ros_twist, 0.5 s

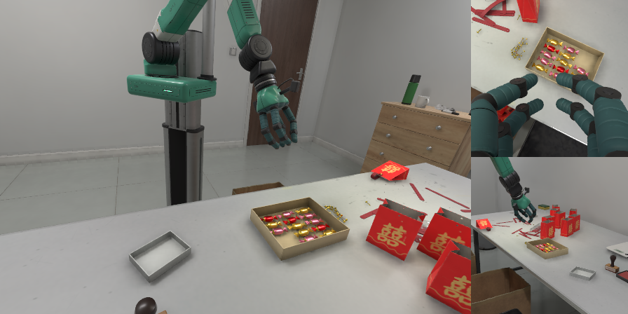R 307 588 204, 20 50 -84, 95 -31 4, 21, tips 18 -21 146, 18 16 146, -18 16 146, -18 -16 146. Camera 907 662 393, -87 -31 -39, -36 93 8

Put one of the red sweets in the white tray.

twist: {linear: {x: 0.073, y: 0.069, z: -0.112}, angular: {x: -0.04, y: 0.04, z: -0.39}}
gripper: {position: 0.019}
thumb: {thumb_x: 0.000, thumb_y: 0.003, thumb_z: 0.004}
index: {index_x: 0.000, index_y: 0.022, index_z: 0.007}
middle: {middle_x: 0.000, middle_y: 0.022, middle_z: 0.007}
ring: {ring_x: 0.000, ring_y: -0.022, ring_z: 0.007}
